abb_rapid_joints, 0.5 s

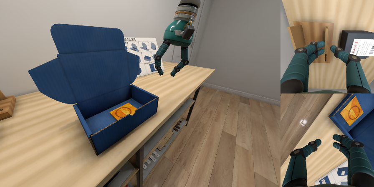R joints 93 45 -78 77 101 -79 -41, 539 -100 149, 0 17 -98, 0 98 17, 30, tips 0 -24 145, 12 22 147, -12 23 146. L joints 52 88 -45 81 94 -88 51, 434 538 139, 1 -1 -100, -71 -70 0, 14, tips 0 17 146, 12 -15 147, -12 -15 146. Torso joints 486. Base. Head 0 30. Camera 199 0 248, 87 0 -50, 0 -100 0
T_ROB_R: MoveAbsJ [92.5,45.1,-77.5,76.6,101.4,-78.6,-40.8], vmax, fine, tool0;
T_ROB_R: g_MoveTo 29.9;
T_ROB_R: Set_thumb [0.0,-24.4,145.3];
T_ROB_R: Set_index [11.5,22.4,146.6];
T_ROB_R: Set_middle [-11.5,22.7,146.2];
T_ROB_L: MoveAbsJ [52.0,88.0,-44.8,80.7,94.0,-87.6,50.7], vmax, fine, tool0;
T_ROB_L: g_MoveTo 14.0;
T_ROB_L: Set_thumb [0.0,16.5,145.5];
T_ROB_L: Set_index [11.5,-14.5,146.6];
T_ROB_L: Set_middle [-11.5,-14.8,146.5];
Set_torso [486.1];
Set_base [0.0,0.0,0.0];
Set_head [-0.1,29.7];

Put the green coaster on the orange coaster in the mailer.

T_ROB_R: MoveAbsJ [92.5,45.2,-77.5,76.7,101.4,-78.6,-40.7], vmax, fine, tool0;
T_ROB_R: g_MoveTo 30.2;
T_ROB_R: Set_thumb [0.0,-24.5,145.3];
T_ROB_R: Set_index [11.5,22.6,146.7];
T_ROB_R: Set_middle [-11.5,23.7,146.3];
T_ROB_L: MoveAbsJ [49.0,86.0,-45.6,79.4,92.5,-83.7,49.9], vmax, fine, tool0;
T_ROB_L: g_MoveTo 27.9;
T_ROB_L: Set_thumb [0.0,23.5,145.5];
T_ROB_L: Set_index [11.5,-21.5,146.6];
T_ROB_L: Set_middle [-11.5,-21.8,146.5];
Set_base [0.0,-0.2,0.0];
